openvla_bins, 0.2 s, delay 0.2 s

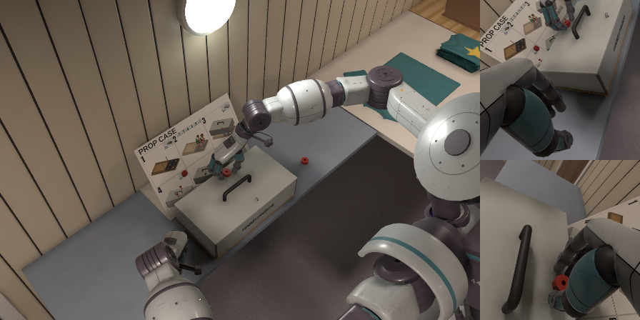R -44 44 1646, -1 64 77, -91 32 -27, 31, tips 21 33 153, 30 83 154, 6 84 154. L -182 306 1381, -1 63 78, -3 77 -63, 34, tips 21 -31 154, 30 -85 155, 6 -86 155. Base. Camera 2230, 0 -64 -77

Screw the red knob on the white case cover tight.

128 127 129 129 89 81 66 128 128 128 128 128 128 128 128 128 128 128 128 128 128 128 73 128 128 128 128 128 128 128 128 128 128 128 128
